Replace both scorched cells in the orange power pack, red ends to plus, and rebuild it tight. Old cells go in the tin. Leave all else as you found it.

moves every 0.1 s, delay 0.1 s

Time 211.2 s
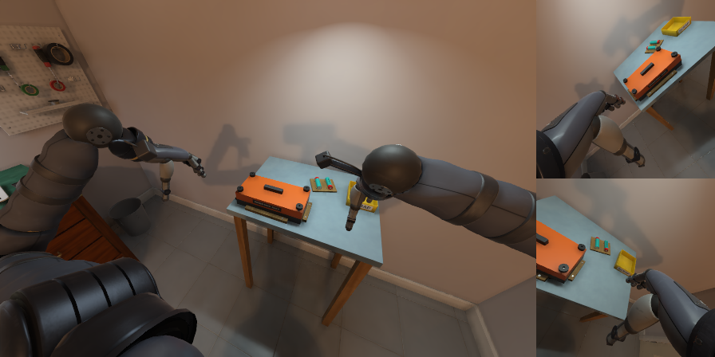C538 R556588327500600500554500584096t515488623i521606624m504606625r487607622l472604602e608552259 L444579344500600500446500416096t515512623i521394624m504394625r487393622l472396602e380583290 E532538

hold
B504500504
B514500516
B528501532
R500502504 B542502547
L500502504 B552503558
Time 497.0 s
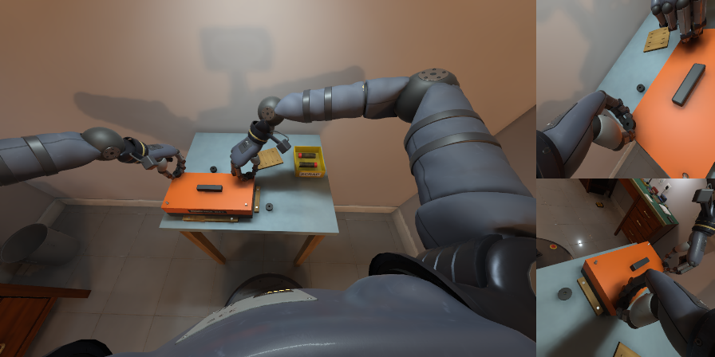C555 R485621338507600502405508470016t515531624i524562625m506563625r490542556l478541551e575546327 L423621341495600494444492418017t515470624i524437626m506439625r489457556l478459551e371542262 E486555

R500500500500532500500e502469496 L500500498499532499500
R501500500500531500500 L500499498499531499500
R501500500500529500500e493474497 L501500498499530500500t500481494r500499500
R500500499500528500500e500490498 L500500498499529500500
R501500499500528500500e504508500 L500500498499528500500
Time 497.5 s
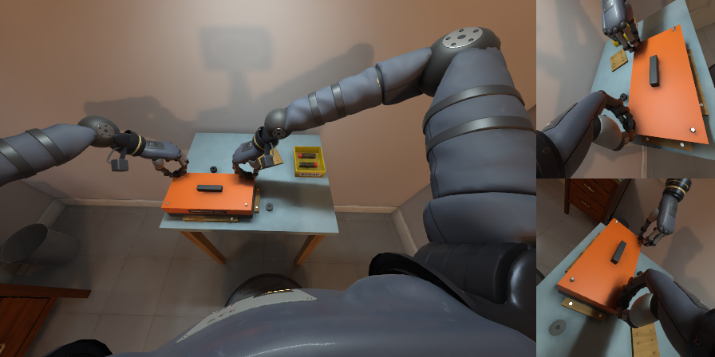C555 R485621338507600498403508524016t515531624i524563625m506563625r490543556l478541551e575533326 L424622341493600498408492461017t515470624i524437626m506438625r490457556l478459551e372550266 E486555

R501500500500531499500 L500500498499530500500
R500500500500536499500 L500500497499535500500
R500500500500540500500 L499500497499539501500
R500500500500545500500 L499500497499545501500e523504530
R500500500500552500500t502521493i498487496 L499500498499552501500
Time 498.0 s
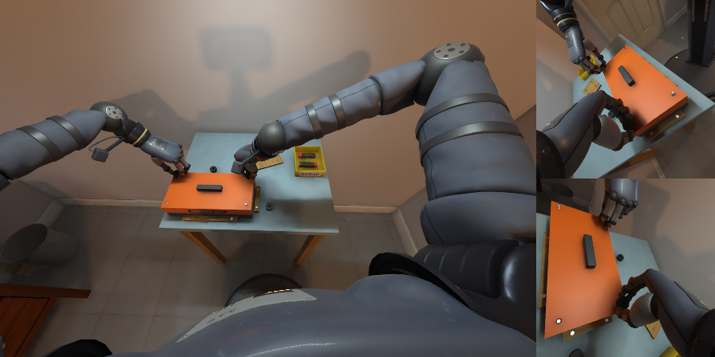C555 R485621338504600493441508580016t516531625i524563625m506563625r490543556l478541551e572540328 L424621341492600503404492527017t514470624i524437625m506438625r490457556l478459551e380554277 E486555

R500500500500557500500e461509508 L498500498499557501500e532500534
R501500500500559499500 L498500498499558501500
R501500500500559499500e456510504 L498500498499558501500t502483494i498511496m500509496e530497526
R501500500500558499500 L498500498499558501500t503480494i498512496m500510496
R501500500500543499500 L498499499499543501500e517494513
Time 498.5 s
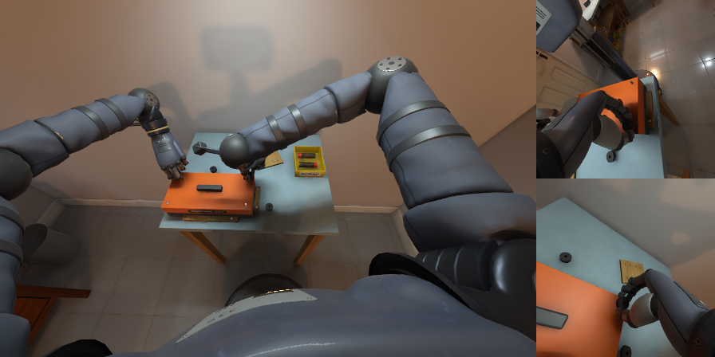C555 R485621338496600493542508590016t515531625i524562625m506563625r490543556l478541551e551547331 L424621341499600509478492597018t513471624i523438625m506439625r490457556l478459551e396554291 E486555

R501500500500520499500 L498499500499520501500
Lm499509496
hold
Rt502521493m500491497 Lt504480493i499510496
R501500500500499500500t501510497i499495498m500496498 L498499499500499501500t502490498i499505499m500504499
R501500500500498500500t500499500i500501500m499500500 L498499499500498501500t500501500i500499500m501500500
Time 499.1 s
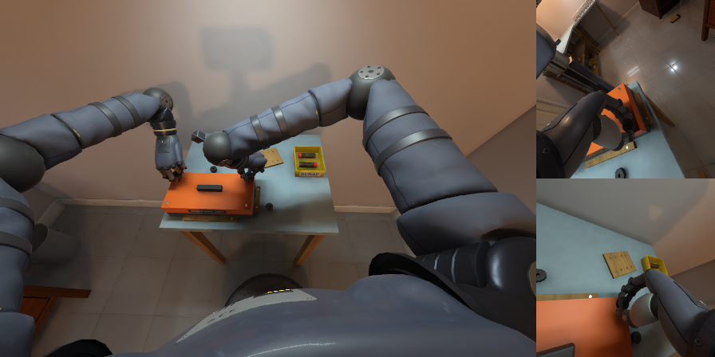C555 R485621338496600494558508581017t515530625i525562625m506563625r490543556l478541551e548548331 L424622341500600508496492600018t513471624i523438625m506439625r490457556l478459551e398553293 E486555

R500500500500492500500t500499500i500502500m500502500 L498499500500492501500t500501500i500498500m501498500
R500500500500484500500t500498500i500503500m500503500 L499500500500484501500t500502500i500497500m500497500
R500500500500470500500t500497500i500504500m500504500e519491500 L500500500501470500500t501503500i500496500m500497500
R500500500500455500500t500492500i500507500m500508500r500498502l500499501 L501500500501454500500t501506500i500493500m500493500r500502502l500501501e481502486
R500499500500445501500t500494499i499506500m500505500r500499504l500499503 L501500500500445500500t501504500m500492499r500502504l500501503
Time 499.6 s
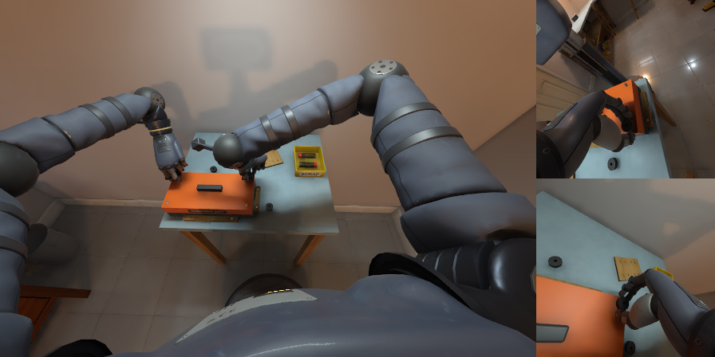C555 R485622338499600492518508598028t515525625i525568625m506568625r490543556l478541551e556545331 L423622341496600508454491588029t513476625i523432625m506433626r490457557l478459551e393554289 E486555

R500499499500442501500t500497499r500498507l501497504e545489495 L501500500500442499500m500495499r500503504l501502506
R500500499500443500500l501499505 L501500500500443499500t501500500m500499500r500501506e467501467
R499499499500445500500r500500504 L500499500500445499500
R499499499500451501500r500500502l500500502e524489493 L500499500500451499500t501500500r500499503l500500503e473494469
R499499498499460501500i501496499r500500502l500500502e510480494 L501499500501460499500r500500502l500500502
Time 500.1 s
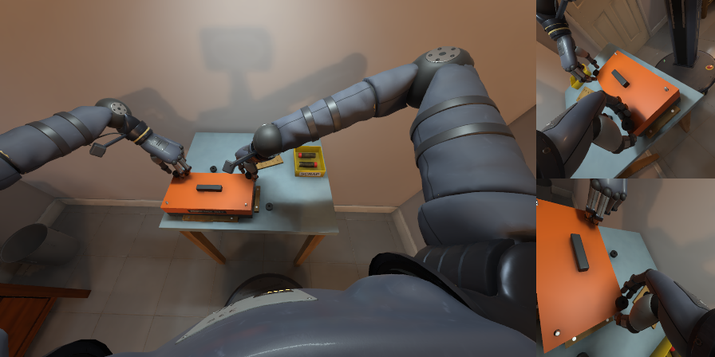C555 R485621338507600495426508567037t515522624i522576626m506571625r490541564l478539557e575539327 L423621341492600500401492508034t514478625i523429625m506428625r490460564l479461558e378554274 E486555

R498500495499466501500i501494499 L501499499501467500500r500500502l500500502
R497500493499468501500i502492499l501500502e500494499 L499499498501469500500e488492482
R497499491498469501500i503490499r500499501e498496500 L499499498501470499500
R496499489498469501500i504489499e504510501 L500499498500471499500
R496500486498468501500i505488499e506526503 L500499497500471500500e496483490
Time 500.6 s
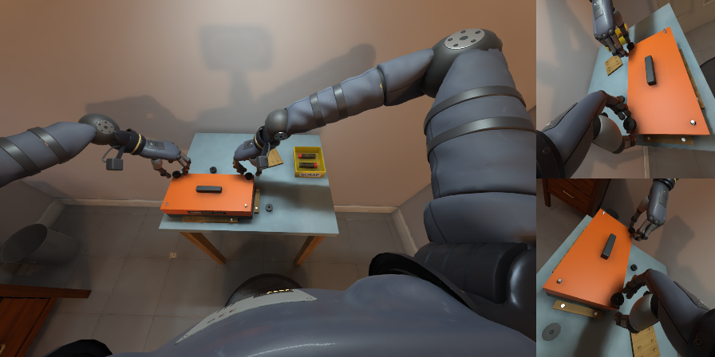C555 R486621341508600501402508517036t515522624i518576626m506571625r490540566l479539560e576535325 L424621340493600496413492451034t515478625i523430625m506428625r490460566l478461559e371549264 E486555

R498500484497468500500 L499499497501471501500i500498501
R499500482497467499500i507489498m501501500 L500499496501471501500
R500501479497465499500 L499500495500469500500i500497501
R500500483498464499500i506496499 L499500495500468500500e499494497
R500499497499465499500i501502500 L500500499500467500500e499506499
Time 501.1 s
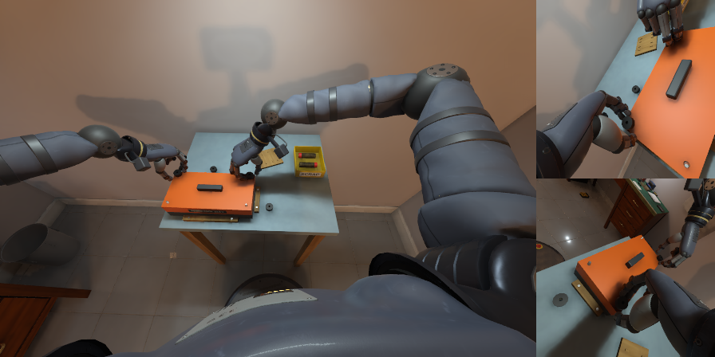C555 R485621338507600505409508460031t515522624i525565624m507571625r490540566l479539560e575549329 L424621341496600494452493412035t515478625i524428626m506428625r490460566l478461559e370542263 E486555

R500502502498464500500i499506501 L499501503499465500500
R500502502499462500500e475511505 L498501503500462500500i500501500m500502500e500502502
R500500500500460500500i499503501 L500499501500460500500
R500499498500453500500 L500498499500453501500
R501500499500446500500i500501500e456501503 L500499500500446501500
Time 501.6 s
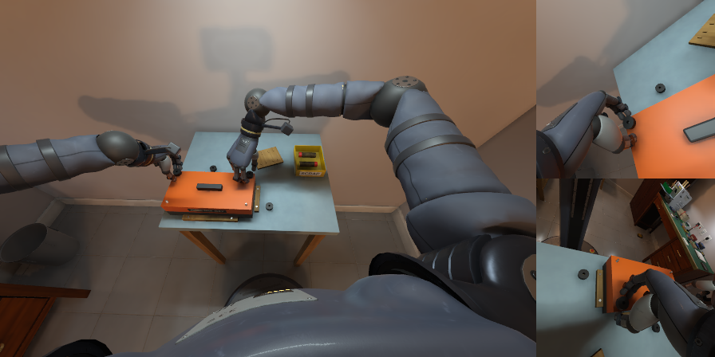C555 R485620338503600507460508409034t515522624i524571625m507571625r490540566l479539560e561554331 L423620341502600492524492403034t515478625i524429626m506429625r490460566l478461559e373544267 E486555

R501501501501443499500 L500501501500442500500
R500500501501442499500 L500501501500441500500
R500501500500442499500e462497497 L500501499500441500500
R501500500500446500500 L500500498500446500500e528509530
R501499500501466500500 L501500498499466500500
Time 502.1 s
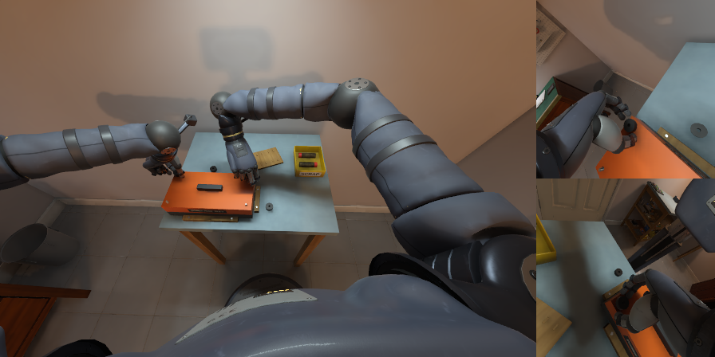C555 R485621338495600506560508420034t515522624i524571625m507571625r490540566l479539560e541553330 L423621341508600499596492473034t515478625i524429626m506429625r490460566l478461559e386548283 E486555

R500499500501487500500 L501499499499487500500
hold
hold
Rt500503500i500497500m500496500 Lt500495500i500506500m500505500
R500500500500501500500t500504500i500496500m500495500 Lt500494500
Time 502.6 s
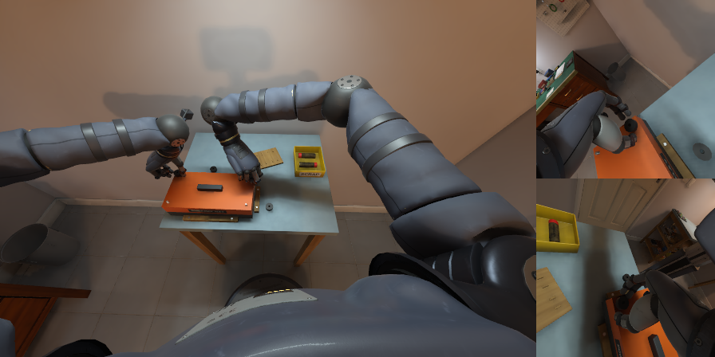C555 R485621338494600506568508427033t515523624i524571625m507571625r490540566l479539560e540552330 L423621341508600499598492484032t515477625i524430626m506430626r490460566l478461559e388549285 E486555

Ri500496500m500495500 L501500500500501500500i500507500m500506500
R500500500500501500500t500503500i500496500m500495500 Lt500499500i500507500m500506500
Rt500503500i500496500m500495500 Li500507500m500506500
Rt500503500i500496500m500495500 Li500502500m500506500
R500500500500501500500t500503500i499500500m499500500 L500500500500501500500i500501499m500506500
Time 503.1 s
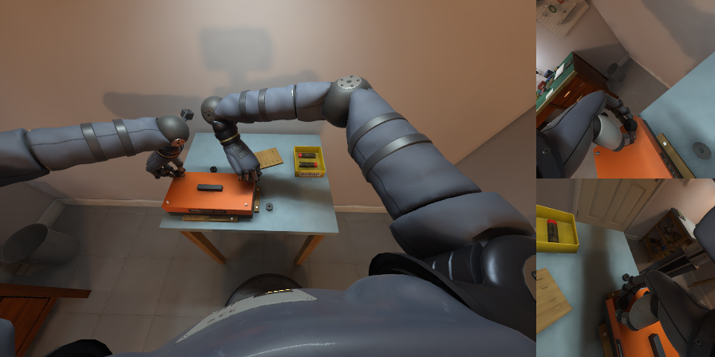C555 R485621338494600506567508427021t515528624i524565625m507564626r490540566l479539560e540552330 L423621341508600499598492483020t515474625i524438627m506440626r490460566l478461559e388549285 E486555

Rt500503501m500501500 Lm500506500
R500500500500502500500t500499500i500499500m500498499 L500500500500503500500t500497499i500504499m500501499
R500500500500505500500t500506498i500494499m500493498r500500499l500500499 L500500500500506500500t501488497i499508498m500504497r500500499l501500499
R500500500500514500500t501512496i499492498m500491497r500500497l500500497 L501500500500513500500t502481495i498511497m499507496r500500497l501500497
R500500500500524500500t501514496i499492498l501500497 L501500501500523500500t502480494i498512496m499508496
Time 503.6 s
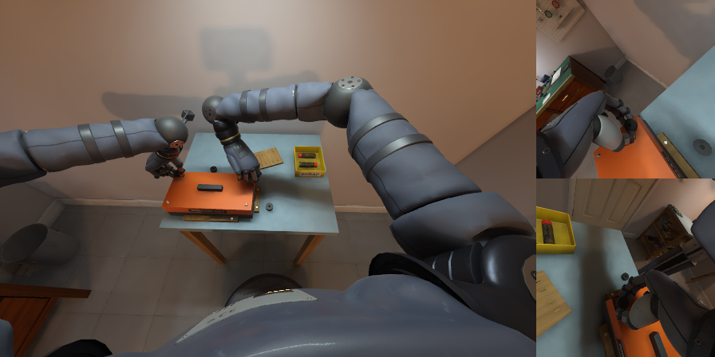C555 R485621338495600506559508420018t515530624i524564625m507562625r490540565l479539558e541553330 L423621341507600498596492473016t515472624i524439626m506443625r490459564l479461558e386549284 E486555

R500500500500538500500t502514496m499492497r500500497e518503503 L500500501500538500500r500500497l501500497
R500500500500550500500r500500497l501501497 L500500500500550500500r500500497e475492471
R500500500500556500500t502516495i498492497 L501500500500556500500t502482495l501499498
R500500500500556501500t503518494i498491497m500491496r500500497l500500498 L502500499500557500500t501480494i497514495m500509496r500500497l500500498e478494468
R500500500500553501500t503519494r500501497l500500498 L502500498500553500500i497515495l500500498
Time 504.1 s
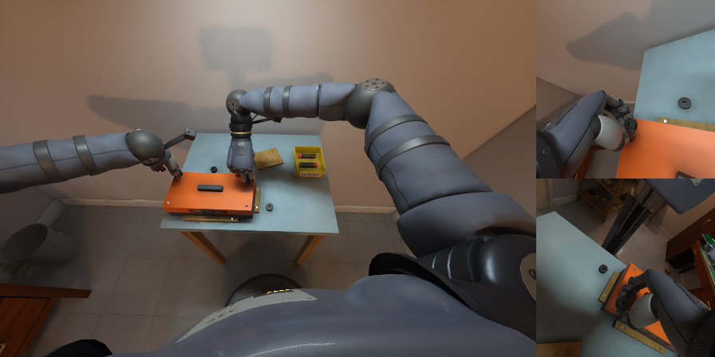C555 R485622338502600508475508404017t515530624i524563625m506561625r490540560l479540554e557555331 L423622341503600493539493408015t515470624i525438626m506443625r490460560l479460554e375546269 E486555

R500499500500549500500l500500498 L503500498499550500500r500499497l500500498e487493477
R500499499500544500500r500501498l500501498 L502500499500544499500l500499498e493490485
R500499499500538501500 L501500498500538499500
R500499499500535501500e522487495 L501500497500535499500t503480493r500499498l500499499e498496495
R500499499500534500500r499501499l500501499 L501500497499534500500
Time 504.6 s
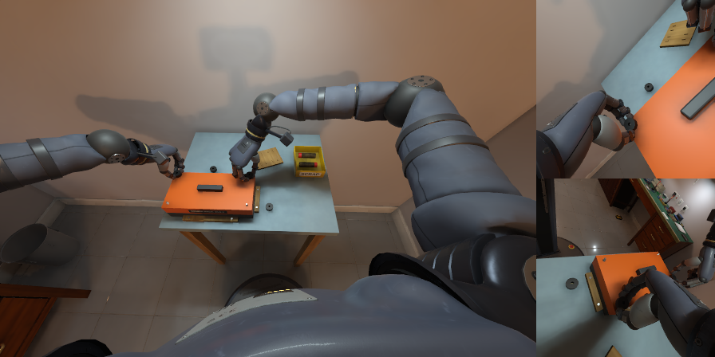C555 R485621338507600504414508450017t515530624i524563625m506561625r490541557l479540552e574550328 L423621341496600494462493408015t514470624i525438626m506443625r490459557l478460552e370542262 E486555

R500499499500533500500e511476496 L501500496499533500500
R500499499500533500500 L501501496499533499500t502481494m499510495r499499499l500499499
R499499499500533500500r500502499l500501500 L500501496499533499500
R499499498500532500500e494465496 L500500496498532500500
R500499498500530500500e493474497 L499500496498530500500
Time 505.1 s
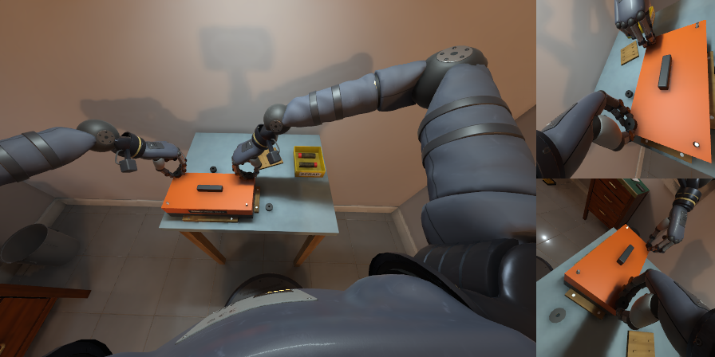C555 R485621338508600499401508509017t514530624i524563625m506561625r490543556l478542551e575536326 L424621341493600497416492446015t515470624i525438626m506443625r489457556l478458550e371548264 E486555

R500500498500528500500e496492499 L499500495499528500500
R500500498500528499500 L499500495499528500500i496517494r500499500
R500500498500532499500 L498500495498532501500e511506519
R499500499500538499500 L498500495498537501500
R499499499500542500500 L497501495498541501500
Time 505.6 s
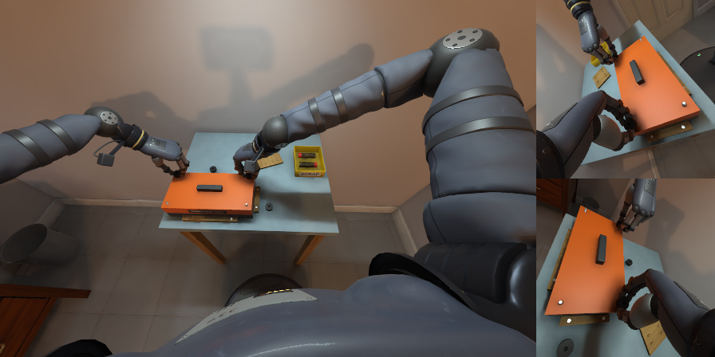C555 R485621338506600494422508562017t514531624i524563625m506562625r490543556l478542551e574535326 L424621341492600502400492501015t515470624i523437626m505443625r490457556l478458550e377552273 E486555

R499500499501548500500 L496501495498547500500e525504530
R499500499501554499500 L496501495499553501500e529500532
R500500499500557499500 L496501496499557501500e532500531
R500500499500558499500t507518494i498491497m499489495 L495500496498558501500e532499528
R501500499500558499500 L494501496498557502500t497480493i499516494m500506497e528498523
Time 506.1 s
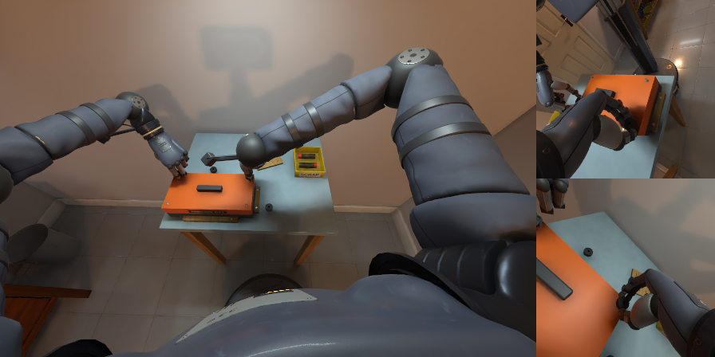C555 R485622338498600492507508599016t509532623i524563625m506562625r490543556l478542551e558543330 L424622341497600508445492583015t521471624i523436627m505446624r490457556l478458550e392554288 E486555

R500499499500556499500t512518494i498491497e462514501 L494500497499555502500e520496517
R500499498500537498500 L494500497499537502500t491480493m501502498e513496510
R498499499500514499500t513518494i497489497m500493498 L493500498i498517495m501499500
hold
Ri497488496m500497499
